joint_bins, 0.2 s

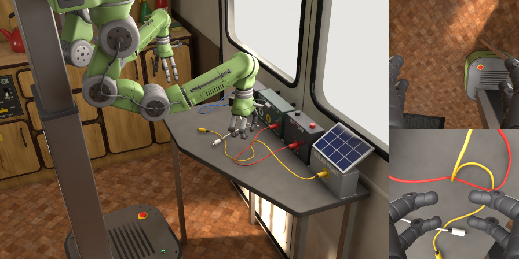R joints 13 -28 78 61 123 144 -104, 444 -284 63, 0 -1 -100, -83 -56 0, 34, tips 18 -25 131, 18 25 131, -18 25 131, -18 -25 131. L joints 24 -31 83 59 58 -145 124, 415 345 74, 0 0 -100, 0 -100 0, 126, tips 18 74 147, 18 -74 147, -18 -74 147, -18 74 147. Torso joints 641. Base. Camera -199 -1297 802, 35 78 -51, 90 -44 -6

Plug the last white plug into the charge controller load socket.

105 122 133 127 133 122 102 69 128 128 128 128 128 128 128 128 128 128 128 128 128 128 128 128 128 128 128 255 128 128 128 128 128 128 128 128 128 128 128 128 128 128 128 128
